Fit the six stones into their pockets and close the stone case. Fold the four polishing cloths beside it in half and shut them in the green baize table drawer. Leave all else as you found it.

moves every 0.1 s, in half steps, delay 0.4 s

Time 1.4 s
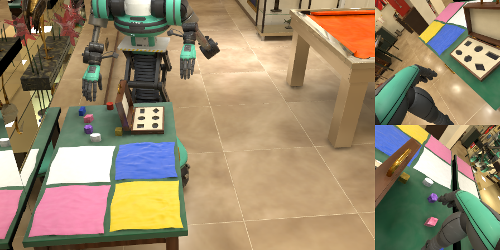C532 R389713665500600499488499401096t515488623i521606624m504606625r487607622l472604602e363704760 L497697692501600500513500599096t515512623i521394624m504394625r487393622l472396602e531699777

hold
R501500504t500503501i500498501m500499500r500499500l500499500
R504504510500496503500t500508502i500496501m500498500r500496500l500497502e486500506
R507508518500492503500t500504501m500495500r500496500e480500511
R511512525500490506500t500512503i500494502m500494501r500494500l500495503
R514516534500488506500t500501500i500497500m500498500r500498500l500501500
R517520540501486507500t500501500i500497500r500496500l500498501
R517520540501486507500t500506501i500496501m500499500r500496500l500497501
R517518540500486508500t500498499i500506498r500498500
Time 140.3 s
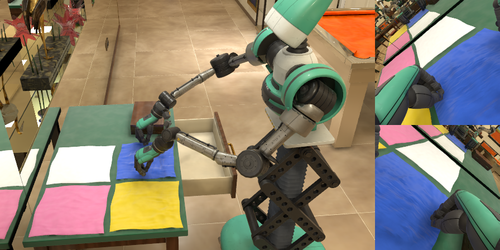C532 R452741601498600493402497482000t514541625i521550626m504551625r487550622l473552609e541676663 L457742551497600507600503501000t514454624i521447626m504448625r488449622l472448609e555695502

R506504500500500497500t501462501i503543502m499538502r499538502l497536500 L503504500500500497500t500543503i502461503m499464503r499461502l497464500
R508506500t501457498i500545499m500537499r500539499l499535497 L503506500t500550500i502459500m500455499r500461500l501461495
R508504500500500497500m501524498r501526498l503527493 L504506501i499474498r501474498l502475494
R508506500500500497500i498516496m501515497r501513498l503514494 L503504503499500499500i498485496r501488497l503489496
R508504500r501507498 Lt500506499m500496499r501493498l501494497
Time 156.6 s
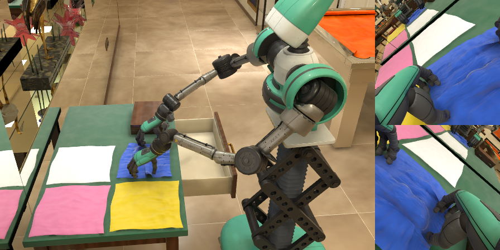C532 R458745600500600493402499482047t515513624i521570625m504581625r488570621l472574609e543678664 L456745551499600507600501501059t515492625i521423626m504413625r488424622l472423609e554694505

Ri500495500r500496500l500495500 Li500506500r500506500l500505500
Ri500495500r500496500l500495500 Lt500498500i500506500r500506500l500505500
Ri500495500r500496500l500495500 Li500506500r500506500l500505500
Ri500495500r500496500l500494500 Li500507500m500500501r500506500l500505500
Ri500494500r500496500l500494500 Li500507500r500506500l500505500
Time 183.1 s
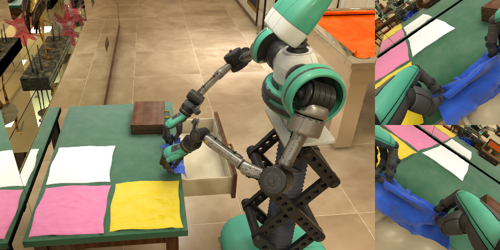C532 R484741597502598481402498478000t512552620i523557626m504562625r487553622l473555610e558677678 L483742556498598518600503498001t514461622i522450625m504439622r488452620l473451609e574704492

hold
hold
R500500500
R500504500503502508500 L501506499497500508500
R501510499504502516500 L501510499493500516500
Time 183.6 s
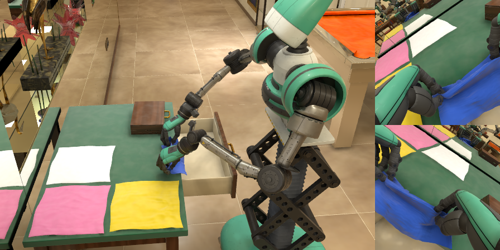C532 R483742597501598482402497478000t512552620i523557626m504562625r487553622l473555610e558677677 L481743556497598517600503499001t514461621i522450625m504439622r488452620l473451609e573704492

R504512499504502518500 L503514500493500516500
R503512500503502514500 L503510500494498511500
R500510500
Rm501491496 L501504499t505476489i496522489
R497500500t505512493i497485493m501493497r500502500l499502500 L500504497t504483493i497514493m500501500r500497501l499497501
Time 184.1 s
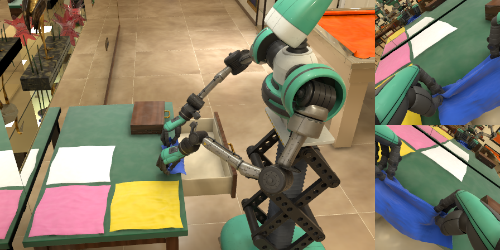C532 R483744597495599483403492479000t512552620i523557626m504562625r487553622l473555610e559679677 L481744556492598515600509499001t514461621i522450625m504439623r488452620l473451609e574704492

R497498500t504496501i498494497m500495499r500505500l499504500 L499504496t503496500i499501498m500501502r500491502l499493501
R496496501t503479504i498506499m500502500r500511500l500508500 L496502496t501510503i498486501m500497502r500486502l499487501
R496496501t503482505i498503500m501497500r500505500l500505500 L493500499t501509504i495487501m500501502r500491501l500490500
R496496501t504478504i499509500m501504500r500507500l500507500 L493500499t501515503i497485499m500496501r500491500l501490500
R497498500t501488502i500504500m500502500r500502500 L494500500t500508502i497492499m499499501r500497500l501495499
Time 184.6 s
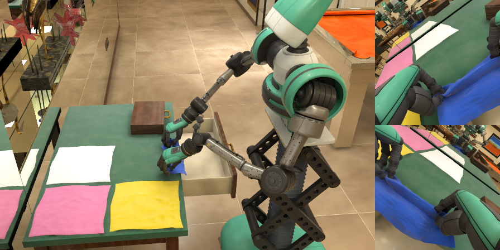C532 R483745597489598485403486480000t512552619i523557626m504562625r487554622l472556610e561681676 L481745555486598513599514499000t514459621i526451625m504439623r488450620l472449609e576705492

R497500500t501484501i500508500m500508500r500508500l500508500 L497500500t501513501i497487499m499493501r500493500l501492500
R499500499t500490501i500502500m500503500r500503500l500503500 L497502500t500510501i498492500m500497500r500497500l500497500
R496500499t500485500i500506500m500507500r500507500l500507500 L494502500t500515500i498488500m500492500r500493500l500493500
Rt499490500i500503500m500503500r500503500l500503500 L494502500t500512500i501499501m500498499r500497500l500497500
R497502500t499486499i500508500m500508500r500508500l500508499 L496502501t499516499i502498501m500494499r500492500l500492500
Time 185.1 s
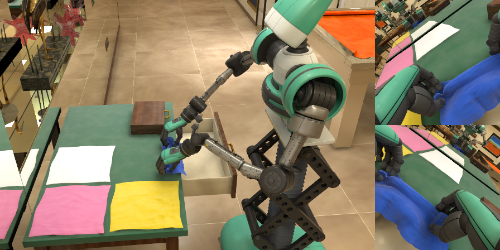C532 R481744597489598485403486480019t516530624i521564625m504564625r487564622l472566610e560680676 L479745555486598513599514499019t515469624i520435624m504435626r488436622l473435609e575705493

R499500499t499491500i500504500m500504500r500504500l500504499 L499502501i502501501m500497500r500495500l500495500
R499500499t499487499i500507500m500507500r500507500l500508500 L499502501t499517499i501496500m500493500r500492500l500492500
R499500499i500505500m500505500r500505500 L497502500t499513500i501497500m500496500r500496500l500496500
R496500499t499491499i500507500m500506500r500507500l500505500 L496500501t499515500i501494500m500494500r500494500l500494500
Rt499493500i500507500m500506500r500507500l500506500 L496502501t499513500i500494500m500494500r500494500l500494500
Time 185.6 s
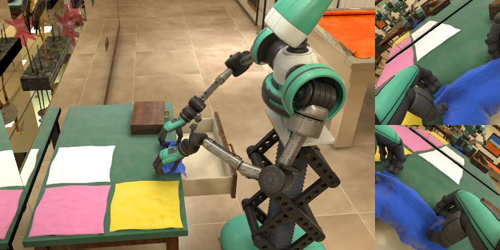C532 R480744597489598485403486480042t516515624i521573625m504573625r487573622l472575609e559680676 L478744555487598513599514499041t516482624i520425625m504427625r488427622l473425610e574704493

R496500499t499501501m500505500 L497502500t499512499i500494500m500494500r500494500l500494500
Rt500506501 L499504501t499509499
R497500500t500507501m500502500 L500504500t499506500
Rt501508501 Lt499504500
Rt501508501 Lt499502500
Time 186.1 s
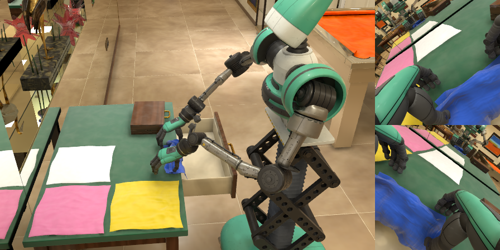C532 R480744597489598485403486480064t515503623i521581625m504581625r487582622l472583609e559681676 L477744555487598513599514499060t515494624i521419625m504419625r488419622l472416610e573704494

Rt500509500 Lt498501500
Rt500510500 Lt498500500
Rt500510500 Lt498499500
Rt500509500 Lt498498500
hold
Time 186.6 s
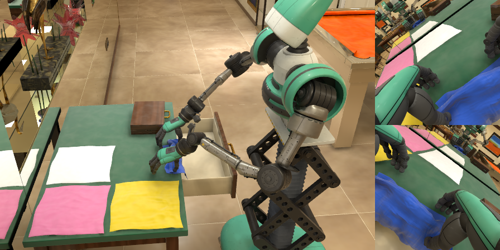C532 R480744597490598485403487480064t515505624i521584625m504584625r487584622l472587609e559681675 L476744555487598513599513499066t515497624i521416625m504416625r488415622l472413610e573704494

Rt500508500 Lt498497501
Lt498496501
Ri500501500r500501500l500501500 Lt498497501i500498500m500498500r500498500l500499500
R497496500500500503500t500506500i500502500m500501500r500502500l500502500 L500498500500500503500t498499500i500497500m500497500r500497500l500497499
R497486500500502506500t500507500i500501500r500501500l500501500 L500490500500500506500r500497500
R501472501499502510500t500501500i500501500m500502500r500501500l500501500 L506476500500500511500
R511458503497502514500t500498500i500498500m500498500r500498500l500499500 L516460501499498516500t500501500i500499500m501498500r500498500l500498500
R524464510497502520500t500492500i500502500m500502500r500503500l500502499 L531464505499496521500t501501500i500498500
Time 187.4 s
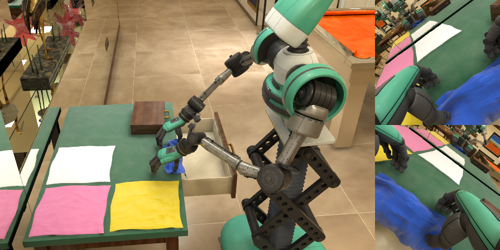C532 R480744597490598485403487480060t515510624i521584625m504584625r487585622l472588609e559680676 L477744555487598513599513499065t515494625i521415625m504415625r488414622l472412610e573704494

R535480515497504523500t500497500i500499500m500498500r500499500l500501500 L545480505499496524500i500499500m500499500
R541494518497504525500t500493500i500505500m500504500r500504500l500503499 L555496507497496525500t501502500i500498500m500498500r500498500l500499500
R544500518496504527500t500499500i500500501m500500501r500499500l501500500 L558500510499496527500i500499500m500499500r500499500
R544502518497504528500t500494500i500505500m500506500r500505500l500503499 L559502508499496527500t501503500i500497500m500498500r500498500l500498499e568510494
R545504520499504527500t500499500i500500499m500501500r500501500l500500501 L559504508499496527500t500501500i500499500m500499500r500499500l500499500e568506494
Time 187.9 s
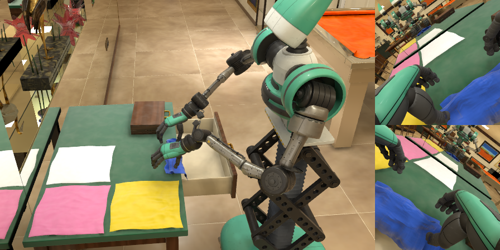C532 R481737597479597484405477481058t515512624i521585625m504585625r487585622l472588609e563679679 L479737555476596512597524501068t514494625i521412625m504412625r488411622l472409609e577705492

R541508518497504525500t500495500i500504500m500504500r500505500l500503499e541498510 L555510507497496525500t500502500i500498500m500498500r500498500l500498499e564506501
R537518517496504527500i500503500e538506504 L550518507497496525500e559504505
R531530517496504527500e535516496 L542530505497494525500e551504508
R527538515499506527500 L535538504499494527500
R523538514499504524500 L531538505497496525500
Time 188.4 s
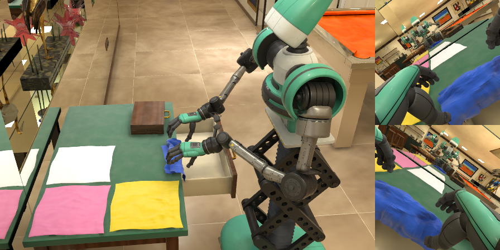C532 R491736602457589483412454486069t515505625i521589625m504589625r487589622l473592608e576679684 L493737557454588509589546503072t515497625i521409626m504410625r488409622l472409609e595708490

R518532510497502520500 L527532504497498520500l500501500
R514524506497502514500 L520524503499498516500
R508516503499502510500 L510514501l501501501
R504508501 L504506501500500506500
hold
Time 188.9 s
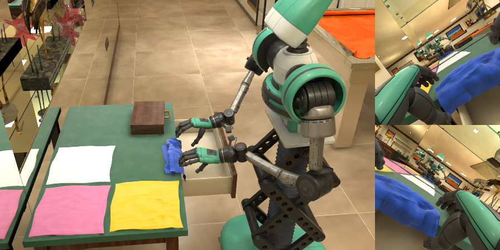C532 R499743607436575482426434491075t515502625i521592625m504591626r487592622l473594607e586684682 L504744558433574505574567505075t515498625i521408626m504408625r488408622l472407607e608709492

L500502500500500500500l500499500
hold
hold
hold
hold
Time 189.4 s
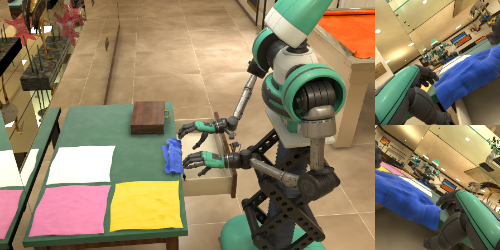C532 R500746607431570482430429492075t515502625i521592625m504591626r487592622l473594607e587685681 L506747559428570504570571505075t515498625i521408626m504408625r488408622l473408608e608709493

R499500501 L499500499
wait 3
R497498497501500499500 L499498499500500497500
R494496497501500493500 L496494499499500493500
R490492496501500487500 L492492500500500486500
R489490494503498483500 L487490501501500482500
R486488492504498479500 L483488500501502479500
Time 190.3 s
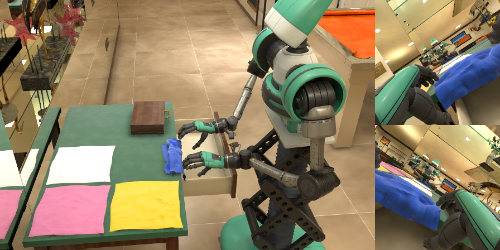C532 R500746607432571482429430492075t515502625i521592625m504591626r487592622l473594607e587685681 L505747558429571504571570506075t515498625i521408626m504408625r488408622l473407608e608709493

R486490492506498477500 L482488502498502479500
R487500493504498482500 L483498500498502482500
R489512494501498487500 L487512501500502486500
R492522497 L492520500
R496522499 L494520500500500497500
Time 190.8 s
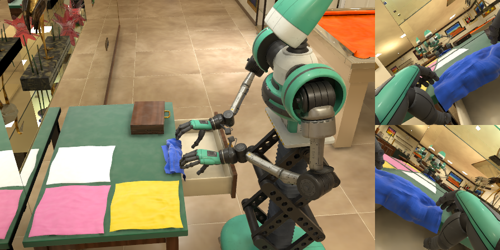C532 R498744606442580484421440490075t515502625i521592625m504591626r487592622l473594607e585683682 L503745558440580505580560505075t515498625i521408626m504408625r488408622l473407608e608710494

R500516500 L499516499
R500510500 L499510499
hold
hold
hold
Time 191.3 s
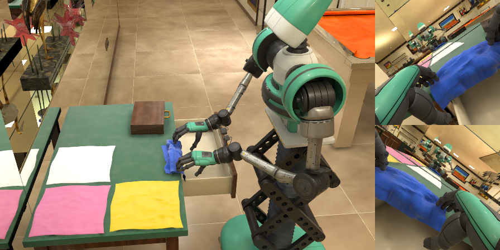C532 R496749605448584484416447488075t515502625i521592625m504591626r487592622l473594607e583685681 L500749559447585505585553504075t515498625i521408626m504408625r488408622l473407608e605710495

R500500500 L500500500
R500504500 L500504500
R500506500 L500506500
R500508500501500499500 L500508500
R500506500 L500508500
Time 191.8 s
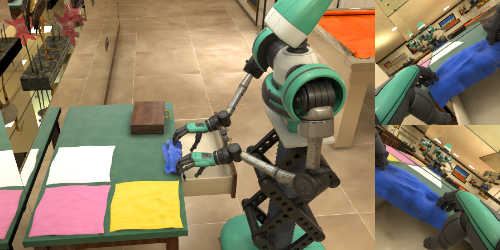C532 R496749605448584484416446488075t515502625i521592625m504591626r487592622l473594607e583685680 L500750558447585505585553504075t515498625i521408626m504408625r488408622l473407608e605710495

R500506500
L500506500
R494504500 L493504499
R492502500m500499500 L487502499i500501500
R489502500 L484502499
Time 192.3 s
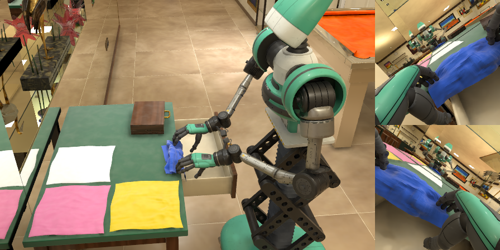C532 R496751605449584485416447488075t515502625i521592625m504592625r487592622l473594607e583686680 L500751558447585505585553504075t515498625i521408625m504408625r488408622l473407608e605710496

R489504500 L484502499
R489504500 L484502499
R489502500 L484502499m500501501
R489502500 L484502499
R489502500 L484502499
